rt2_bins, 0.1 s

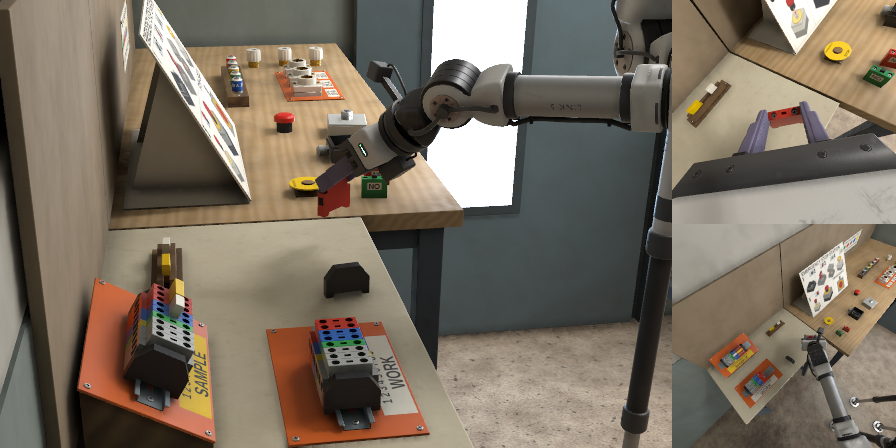R 705 100 103, 57 -52 -64, -68 -73 -1, 43. Base. Camera 811 1336 539, -8 -92 -38, -100 8 1

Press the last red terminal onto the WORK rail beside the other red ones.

0 129 137 130 128 127 149 180 128 128 128
